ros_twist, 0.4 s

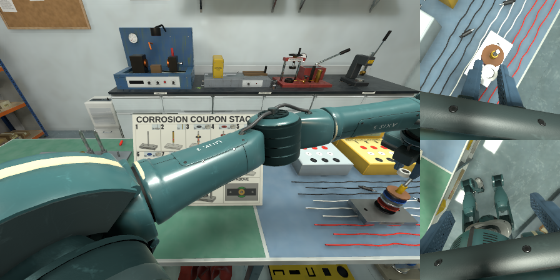R 335 -110 450, 0 0 -100, 0 -100 0, 110. L 671 -81 196, 44 -22 -87, -45 -89 0, 23. Base. Head 44 34. Camera 93 62 501, 60 57 -56, 69 -72 0

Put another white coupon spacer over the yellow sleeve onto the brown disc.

right_twist: {linear: {x: 0.000, y: 0.000, z: 0.000}, angular: {x: 0.00, y: 0.00, z: 0.00}}
right_gripper: {position: 0.110}
left_twist: {linear: {x: 0.000, y: 0.000, z: 0.000}, angular: {x: 0.00, y: 0.00, z: 0.00}}
left_gripper: {position: 0.014}
cmd_vel: {linear: {x: 0.069, y: -0.070}, angular: {z: -0.009}}
head: {pan: 0.00, tilt: 0.00}
